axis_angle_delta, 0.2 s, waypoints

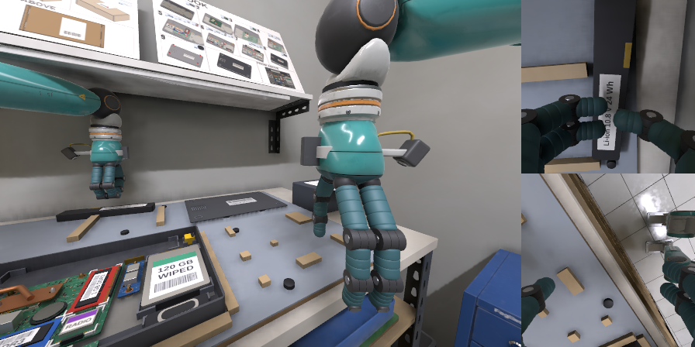R 381 -91 858, 0 1 -100, -100 1 0, 103, tips 0 -61 145, 12 59 147, -12 59 147. L 629 381 852, 0 0 -100, 94 35 0, 5, tips 0 13 130, 12 -9 131, -12 -9 131. Base. Head 0 8. Camera 189 0 977, 99 0 -14, 0 -100 0

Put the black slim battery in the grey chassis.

right gripper: 10.3; thumb: 0.0 0.0 0.0; index: 0.0 0.0 0.0; middle: 0.0 0.0 0.0
left position: 0.0 0.0 0.0; gripper: 0.3; thumb: 0.0 0.2 0.0; index: 0.0 -0.4 0.0; middle: 0.0 -0.3 0.0
base: 0.0 0.0 0.0
